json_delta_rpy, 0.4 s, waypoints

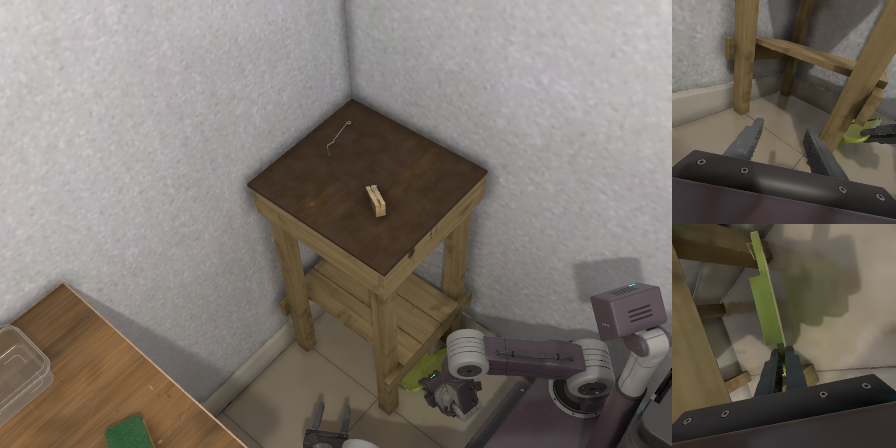R 432 -73 122, 64 -23 -73, -72 14 -68, 7. L 554 169 188, 51 -81 -31, -85 -53 0, 60. Camera -143 733 2053, 47 -43 -77, -74 -66 -8

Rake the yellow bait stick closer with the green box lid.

{"right": {"position": {"x": 37.7, "y": -1.3, "z": -26.8}, "rotation": {"roll": -2.4, "pitch": -12.2, "yaw": 1.6}, "grip": 0.05}, "left": {"position": {"x": 0.0, "y": -0.1, "z": -0.2}, "rotation": {"roll": -0.1, "pitch": 0.0, "yaw": 0.0}}}
